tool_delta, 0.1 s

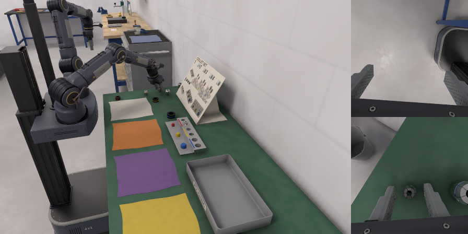R -116 708 1591, 24 92 30, 79 0 -62, 44. L -622 466 1814, 0 100 0, 28 0 -96, 110. Base. Camera 1596, 0 51 86, 100 0 0

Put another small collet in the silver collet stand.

R500500500500500500460 L500500500500500500500 B500500500
